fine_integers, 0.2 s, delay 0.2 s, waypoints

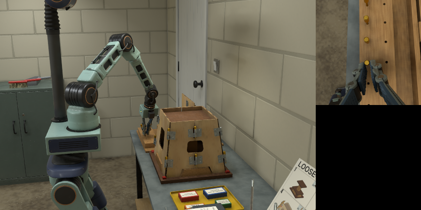R 362 467 76, -9 33 -94, 97 26 0, 11. Base. Camera 115 -1492 742, 16 96 -25, 99 -17 -2
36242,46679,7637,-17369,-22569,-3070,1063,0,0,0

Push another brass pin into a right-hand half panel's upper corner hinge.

36821,45499,13228,-17361,-22571,-3090,0,1,-15,2
